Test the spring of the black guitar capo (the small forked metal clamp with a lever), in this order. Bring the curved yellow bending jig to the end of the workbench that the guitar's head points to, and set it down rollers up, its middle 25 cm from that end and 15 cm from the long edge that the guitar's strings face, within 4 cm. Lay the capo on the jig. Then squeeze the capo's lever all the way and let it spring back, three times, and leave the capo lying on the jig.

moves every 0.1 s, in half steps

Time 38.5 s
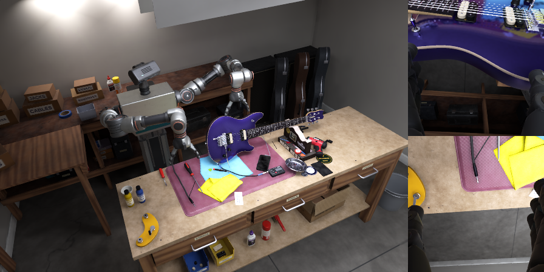C537 R452747534500600500592501539126t500425645i523574647m500574647r477574647e370702553 L533746640500600500408500461126t500576645i523426647m500426647r477426647e524700722

hold
R500494500 L500494500
R500482500e500482500 L500482500e500482500
R500466500e500466500 L500466500e500466500
R500454500e502456501 L500454500e500456500
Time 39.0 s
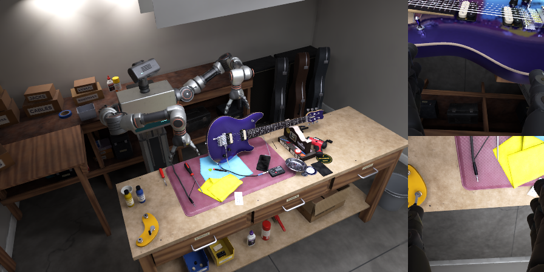C537 R452742534500600500592500539126t500425645i523574647m500574647r477574647e370698553 L533741640500600500408500461126t500576645i523426647m500426647r477426647e524696722

R499450502e501454503 L500450500e498454499
R500452500e499456502 L500454500e498456499
R501460498e500460500 L500460500e500460500
R501460498e500460500 L500460500e500460500
R500462500e498462499 L500462500e500462500
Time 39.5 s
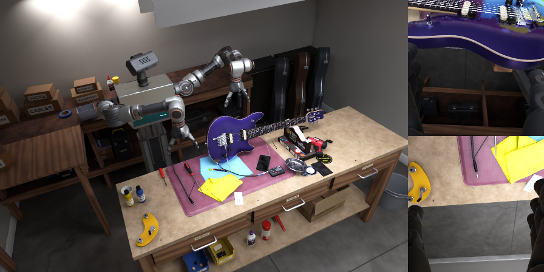C537 R452729534500600500592500539126t500425645i523574647m500574647r477574647e370686553 L533728640500600500408500461126t500576645i523426647m500426647r477426647e524684722

R499472502e497466497 L500472500e502466501
R498488499e497480497 L500488500e504480501
L500498500
hold
R502500501
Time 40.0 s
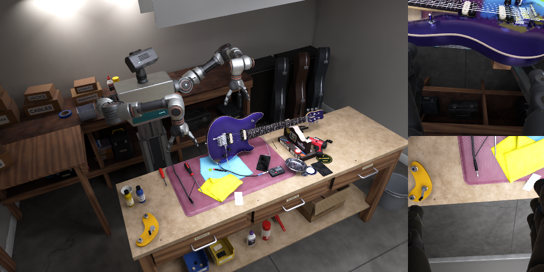C537 R452727534499600500592501539126t500425645i523574647m500574647r477574647e369682553 L533726640500600500408500461126t500576645i523426647m500426647r477426647e524679722

hold
B500500499
B500498493
B500494481
B500490467
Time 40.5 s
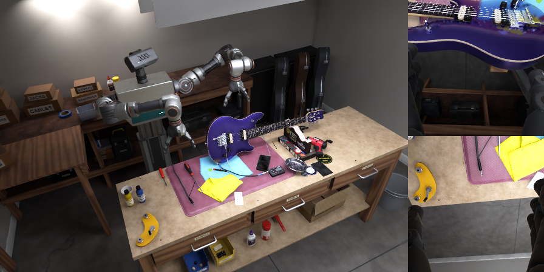C537 R446727531499600500594501535126t500425645i523574647m500574647r477574647e365682553 L531726634500600500406500465126t500576645i523426647m500426647r477426647e524679718

B500486454
B501482443
B502479435
B503478430
B505478428
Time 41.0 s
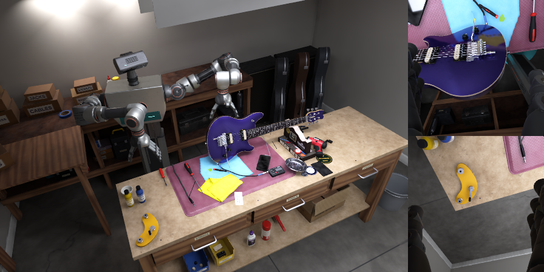C537 R401727515500600500599500512126t500425645i523574647m500574647r477574647e331682555 L507726595500600500401500488126t500576645i523426647m500426647r477426647e522679681

B506478428
B506479430
B507481435
B507484443
B506487454
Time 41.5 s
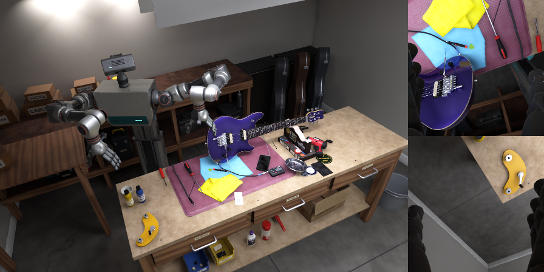C537 R352727507500600500599500488126t500425645i523574647m500574647r477574647e293682564 L475725559500600501401500512126t500576645i523426647m500426647r477426647e510679638

R506498502 B505491466
B503495479
hold
hold
hold
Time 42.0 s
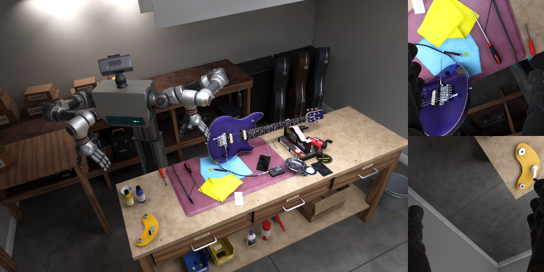C537 R343727507500600500598500483126t500425645i523574647m500574647r477574647e283682568 L468726553500600500402500518126t500576645i523426647m500426647r477426647e505679626

hold
hold
hold
L498502499
L503508499501498503500
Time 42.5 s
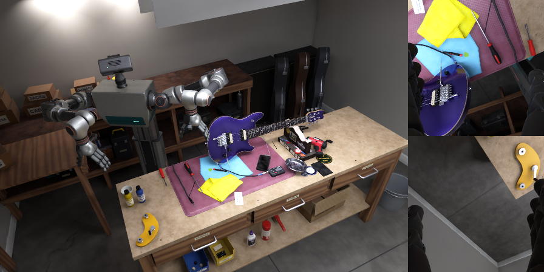C537 R343727507500600500598500482126t500425645i523574647m500574647r477574647e284682568 L468726553500600500402500517126t500576645i523426647m500426647r477426647e505679626

L503516497500494506500e510524497
L501528492500490511500e515540495
L496540488500488515500e517556490
L488548482502488518500e517566483
L477556476503488520500e515576472
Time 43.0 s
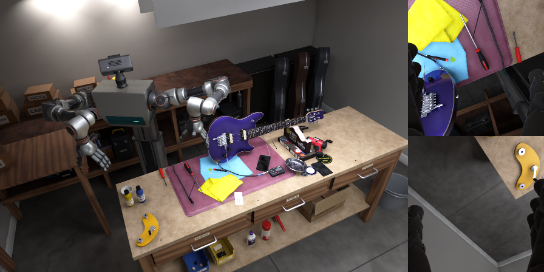C537 R343727507500600500598500482126t500425645i523574647m500574647r477574647e284682568 L466736550486599500401486507126t500576645i523426647m500426647r477426647e509691624

L464564471505488521500e512586459
L447566464506490522500e506590446
L429564457507492520500e494582427
L409558453509496516500e484578414
L392552451508500512500e472566401
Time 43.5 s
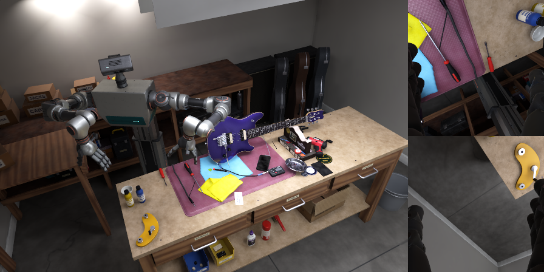C537 R343727507499600500598501482126t500425645i523574647m500574647r477574647e284682568 L447753539468595506405468499126t500576645i523426647m500426647r477426647e509714607

L380542451508502507500e460546394
L373528456506504500500e449528390
L373518463504506495500e440512390
L377510469500508489500e432490394
L387502475497508486500e429470403
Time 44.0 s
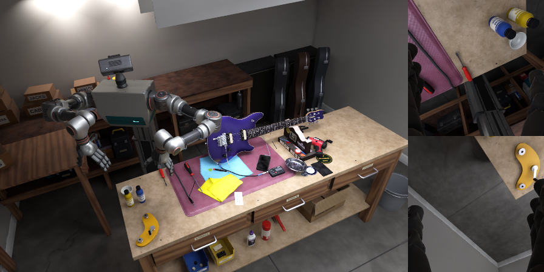C537 R343727507499600500598501482126t500425645i523574647m500574647r477574647e284682568 L413759528473596512404473503126t500576645i523426647m500426647r477426647e493721576

L400498480494508483500e427456413
Re500498500 L413494485493506480500e428450426
L430492487491504479500e433446441
L445492487488502480500e438444454
L459492488488500482500e449450467
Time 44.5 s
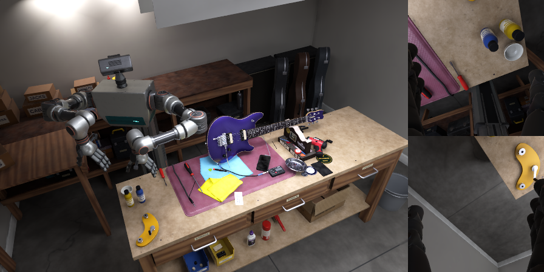C537 R343727507499600500598501482126t500425645i523574647m500574647r477574647e284681568 L393758524492600505401492508126t500576645i523426647m500426647r477426647e474707558

L471492491491500486500e458456477
L481494495494500489500e471466486
L489496496494500493500
L496498499497500497500
hold
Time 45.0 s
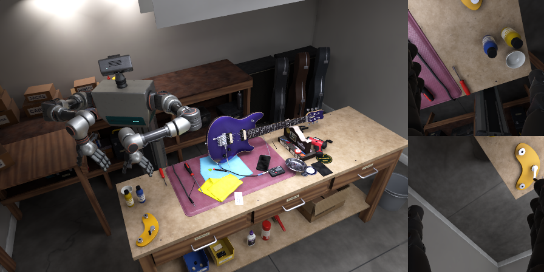C537 R343727507500600500598500482126t500425645i523574647m500574647r477574647e284682568 L389757523500600500400500508126t500576645i523426647m500426647r477426647e466699554

hold
hold
hold
R500506500 L500506500
R500520500e498520499 L500520500e500518500
R500536500e498538499 L500536500e500534500
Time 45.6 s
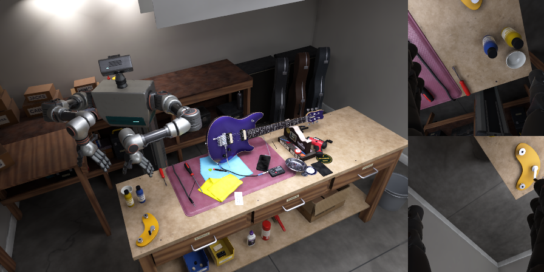C537 R343729507500600500598500482126t500425645i523574647m500574647r477574647e283683568 L389759523500600500400500508126t500576645i523426647m500426647r477426647e466701554

R501548498e498546499 L501548498e500544500
R501548498e498544499 L501548498e500544500
R500544500e500542500 L500542500e500542500
R499542502e500542500 L500540500e500542500
R499538502e500542500 L500538500e500542500
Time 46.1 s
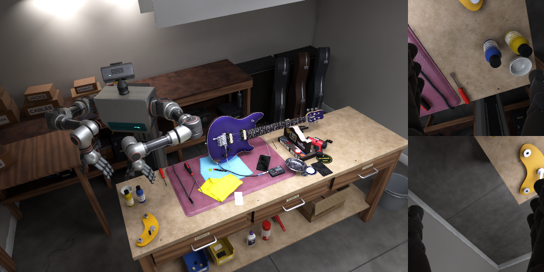C537 R343741507499600500598501482126t500425645i523574647m500574647r477574647e283696568 L389771523500600500400500508126t500576645i523426647m500426647r477426647e466713554

R500530500e504536501 L500530500e500538500
R501516498e504522501 L500516500e500522500
Re502506501 L500504500
hold
hold
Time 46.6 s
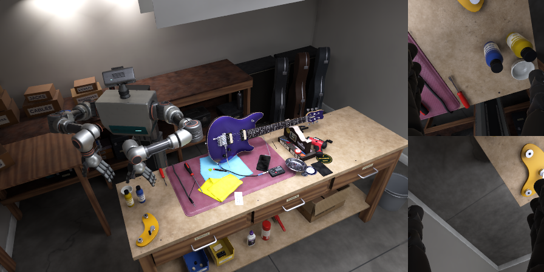C537 R343745507500600500598500482126t500425645i523574647m500574647r477574647e284700568 L389775523500600500400500508126t500576645i523426647m500426647r477426647e466718554

hold
R482502512 L501502492
R464502527 L502502484
R452500535 L502500479
R448500540 L501498475
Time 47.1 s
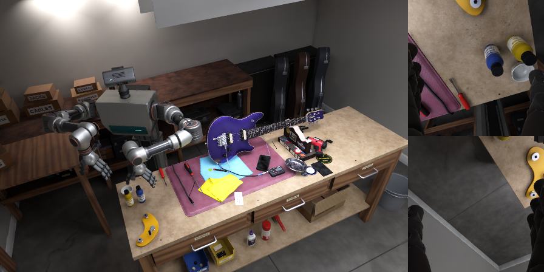C537 R337746512499600500598500483126t500425645i523574647m500574647r477574647e274700570 L390775520500600500400500508126t500576645i523426647m500426647r477426647e466718553

R450500540 L504500469
R450500539e437492523 L508500464
R450500539e438490525 L509500456
R450500539 L508500452
R449500538 L506500451
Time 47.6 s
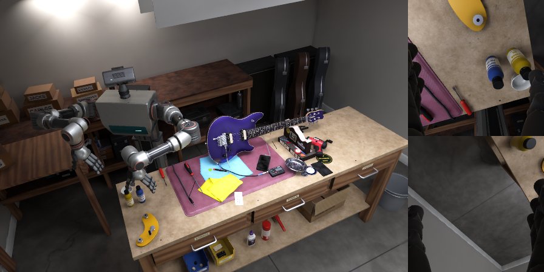C537 R323745523500600499598500482126t500425645i523574647m500574647r477574647e255699576 L392775509500600501400500508126t500576645i523426647m500426647r477426647e463719551

R449500538 L506502451
R449500538 L509502450
R450502539 L510500448
R450500539e450498534 L510500448
R449500538e451498537 L507500449
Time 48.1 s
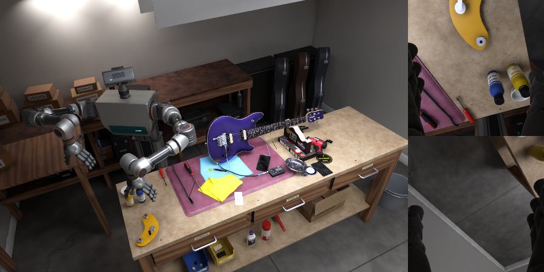C537 R309746534500600500598500483126t500425645i523574647m500574647r477574647e240699584 L394775495500600501400500508126t500576645i523426647m500426647r477426647e457720548

R449500538e451502537 L508506452
R449500538 L508512454
R450500539 L507524460
R450500539 L504538467
R450500539 L504546480
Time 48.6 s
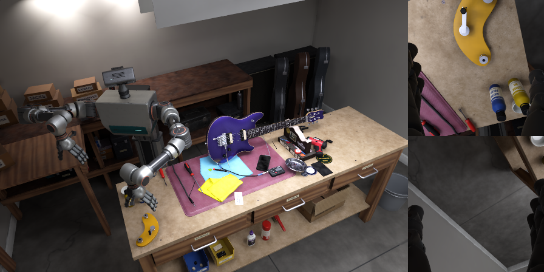C537 R295746544500600500598500482126t500425645i523574647m500574647r477574647e226701595 L396781483500600501400500508126t500576645i523426647m500426647r477426647e450723545

R450500539 L502548490
R450500539 L500550496
R449500538e461506549 L500552500
R449500538 L500548500
R450500539 L500544500
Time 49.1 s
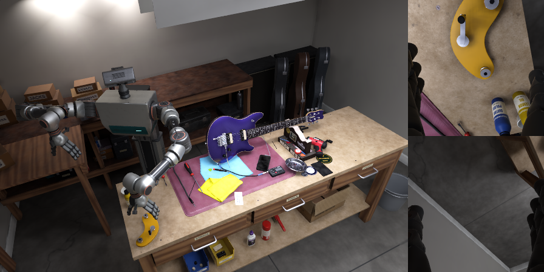C537 R281746555500600500598500483126t500425645i523574647m500574647r477574647e215704608 L396794482500600500400500508126t500576645i523426647m500426647r477426647e450730545

R450500539 L500540500
R449502538 L500536500
R449502538 L500528500
R451500537 L500522500
R457498533 L502518501
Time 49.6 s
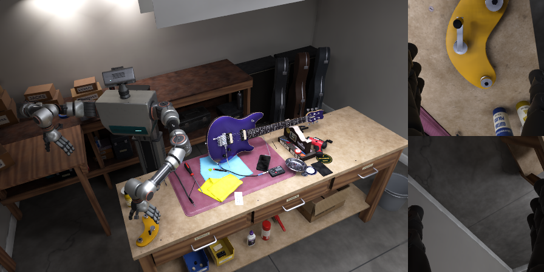C537 R268746565500600500598500483126t500425645i523574647m500574647r477574647e206709623 L396803482500600500400500508126t500576645i523426647m500426647r477426647e449734544

R466500527 L502512501
R481502516 L500506500
R494500504
hold
hold
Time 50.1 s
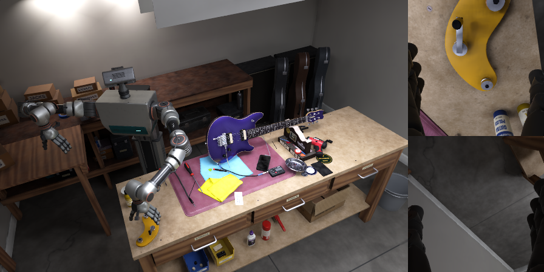C537 R262746569500600500598500483126t500425645i523574647m500574647r477574647e204711628 L396805482500600500400500508126t500576645i523426647m500426647r477426647e449735544

hold
hold
Le500492500
Re501492503 L502500501
hold
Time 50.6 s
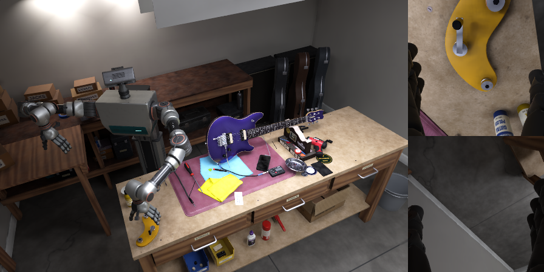C537 R262746569500600500598500482126t500425645i523574647m500574647r477574647e204710628 L396805482500600500400500508126t500576645i523426647m500426647r477426647e449734544

hold
hold
hold
L501524498t500498501i500501501m500501501r500501501
L500550494500502500500t500492503i500504502m500504502r500504502
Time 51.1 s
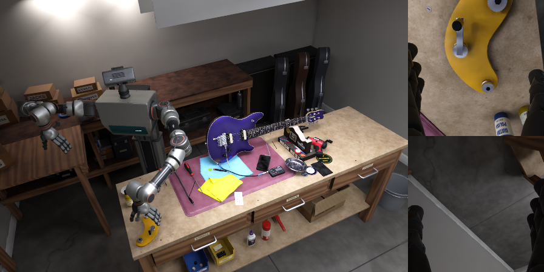C537 R262746569500600500598500482126t500425645i523574647m500574647r477574647e204710628 L396807482500600500400500508126t500576645i523426647m500426647r477426647e449735544

L501568492t500497501i500502500m500502500r500502500
L501572492500502500500t500492503i500504501m500504501r500504501
L500562496t500487504i500507502m500507502r500507502
L501546498t500503498i500499499m500499499r500499499
L503532499t500501500i500499500m500499500r500499500
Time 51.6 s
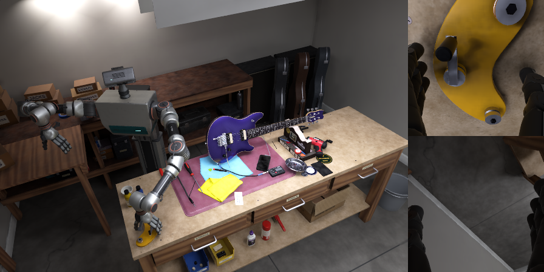C537 R262746569500600500598500482126t500425645i523574647m500574647r477574647e204710628 L396824480500600501400500510118t500567648i523431648m500431648r477431648e445744544

L500524500t500497500i500501500m500501500r500501500
L500514500t500505498i500498499m500498499r500498499
L500506500
L500504500t500507496i500497498m500497498r500497498
Lt500506497i500497499m500497499r500497499
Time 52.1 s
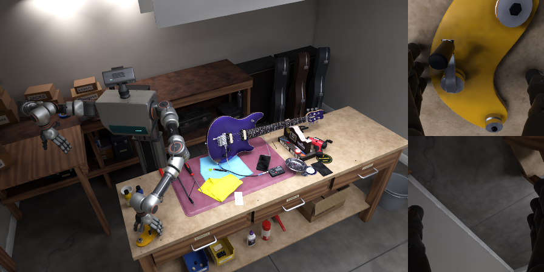C537 R262746569500600500598500482126t500425645i523574647m500574647r477574647e204710628 L396827480500600500400500510126t500573645i523429647m500429647r477429647e445746544

Lt500501498i500501499m500501499r500501499
Lt500494500i500505500m500505500r500505500
hold
Lt500494500i500506500m500506500r500506500
Lt500496500i500505500m500505500r500505500
Lt500497500i500505500m500505500r500505500
Lt500497500i500506500m500506500r500506500
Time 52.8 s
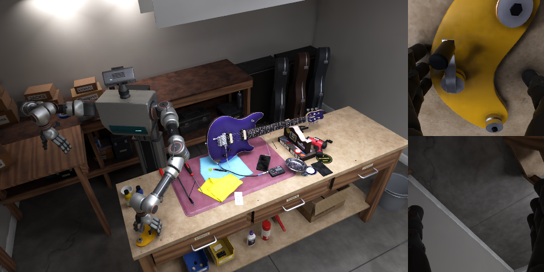C537 R262746569500600500598500482126t500425645i523574647m500574647r477574647e204710628 L396827480500600500400500510112t500566645i523437646m500437646r477437646e445746544

Lt500497500i500506500m500506500r500506500
Lt500497500i500506500m500506500r500506500
Lt500496500i500506500m500501500r500506500
Lt500496500i500506500r500506500
Lt500501500i500507500r500502500
Li500507501r500501501
Lt500498501i500502501m500502501r500503501
Lt500484502i500507501m500508501r500509501
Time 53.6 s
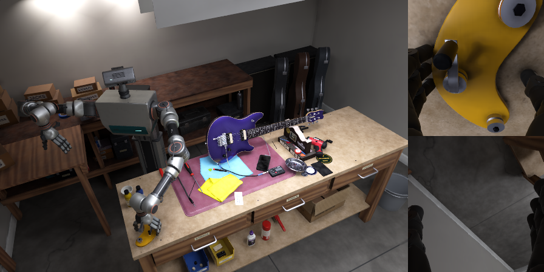C537 R262746569500600500598500482126t500425645i523574647m500574647r477574647e204710628 L396827480500600500400500510106t500564645i523444646m500440646r477442646e445746544

Lt500471502i500515501m500515502r500516501
Lt500462499i500521500m500520501r500521500
Lt500464499r500521501
Li500521500m500521501r500522500
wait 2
L500478500
L500450500500494500500
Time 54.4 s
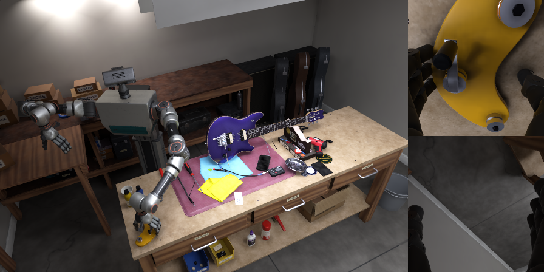C537 R262746569500600500598500482126t500425645i523574647m500574647r477574647e204710628 L396824480500600500400500509102t500561645i523446646m500442647r477443646e445745544

L499420497500476500500
L499402502500458500500
L499396502500446500500
L499402502500440500500
L500406500500438500500
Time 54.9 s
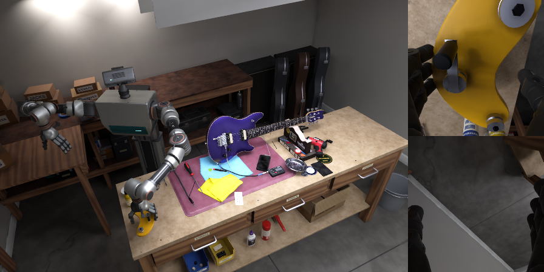C537 R262746569500600500598500482126t500425645i523574647m500574647r477574647e204710628 L396801481501600500405500470102t500561645i523446646m500442647r477444646e448733544

L500406500500438500500
L500406500501438503500
L499408502499438502500
L499412502500442500500
L499418502500448500500
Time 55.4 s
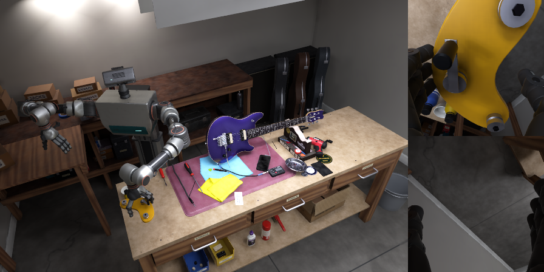C537 R262746569500600500598500482126t500425645i523574647m500574647r477574647e204710628 L396775480500600500441500419102t500561645i523446646m500442647r477444646e449721545

L500436500500458500500
L500458500500472500500
L498478499502486501500
Le494490500
hold
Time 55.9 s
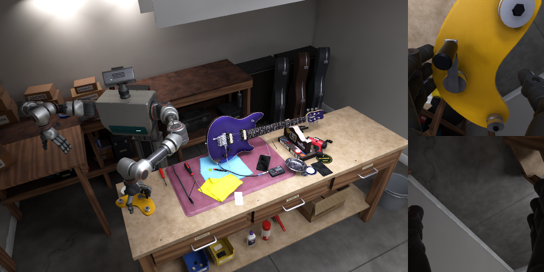C537 R262746569500600500598500482126t500425645i523574647m500574647r477574647e204710628 L396767480500600501457500410102t500561645i523446646m500442647r477444646e447716545

hold
hold
hold
B499502500
B497505500
B494509500
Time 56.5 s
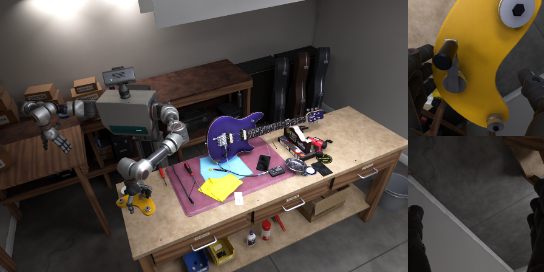C537 R263746569500600500598500482126t500425645i523574647m500574647r477574647e205710629 L397768481500600501457501410102t500561645i523446646m500442647r477444646e448716546

B491514500
B487520500
L505496504 B484525500
B482529500
B479533500
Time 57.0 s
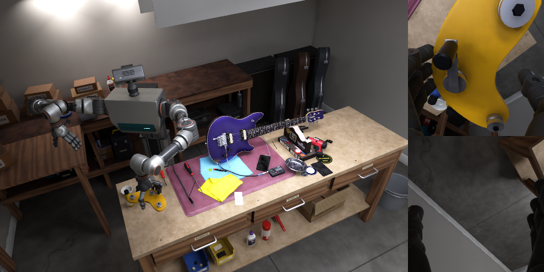C537 R275746575500600500598500482126t500425645i523574647m500574647r477574647e217710634 L410768486500600500457500410102t500561645i523446646m500442647r477444646e461716551

B476537500
B473541500
B471545500
B469549500
B467551500
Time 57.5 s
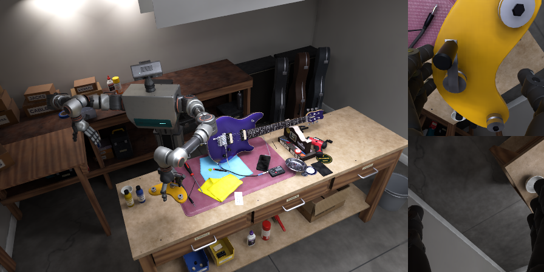C537 R304746587500600500598500482126t500425645i523574647m500574647r477574647e243710645 L438768498500600500457500410102t500561645i523446646m500442647r477444646e486716562

B465553500
B464556499
B463558499
B462559500
B461560500
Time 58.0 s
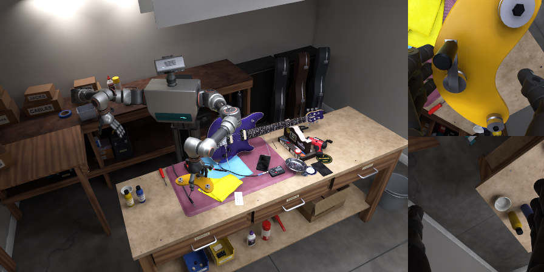C537 R335746600500600500598500482126t500425645i523574647m500574647r477574647e277710659 L469767511500600500457500410102t500561645i523446646m500442647r477444646e520716576

B460561500
B460561500
B461561500
B461561499
B461559499
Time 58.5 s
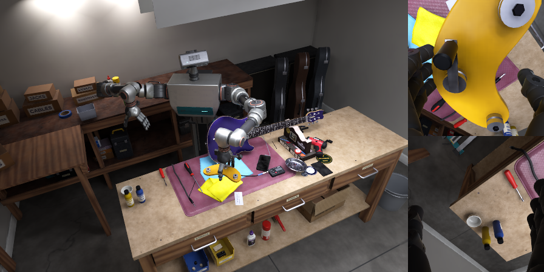C537 R376746617500600500598501482126t500425645i523574647m500574647r477574647e314710675 L510768528500600500456500410102t500561645i523446646m500442647r477444646e557716591

B463558500
B464556500
B464554500
B466552500
B469549500
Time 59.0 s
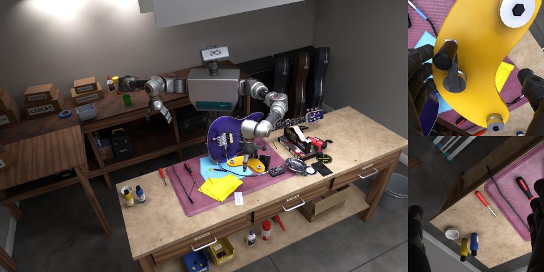C537 R409746631499600500598501482126t500425645i523574647m500574647r477574647e348710689 L543767542500600500456500410102t500561645i523446646m500442647r477444646e591716606

B471545500
B473541500
B475538499
B478534499
B481530500
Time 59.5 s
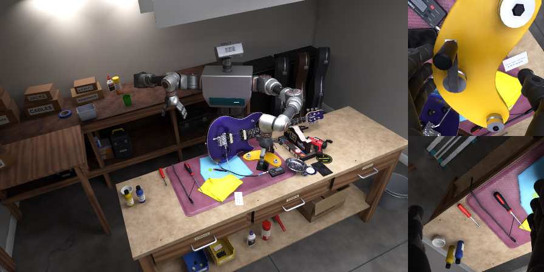C537 R432746641499600500598501482126t500425645i523574647m500574647r477574647e372710700 L566767552500600500456500410102t500561645i523446646m500442647r477444646e615716616

B483525500
B486521500
B490516500
B493511500
B496506500
